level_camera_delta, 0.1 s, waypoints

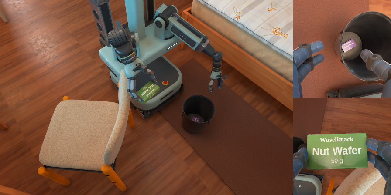R -36 744 485, 37 83 -42, -66 -8 -75, 90, tips 0 -62 145, 12 45 146, -12 45 146. L 438 1291 846, 6 89 -45, -80 -23 -56, 60, tips 0 39 145, 12 -38 146, -12 -38 146. Camera 1681, -4 85 52, 100 4 0

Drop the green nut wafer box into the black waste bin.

R564559528503494502485t500519501i500484498m500484498 L500500500499501500499t500501500i500500500m500500500
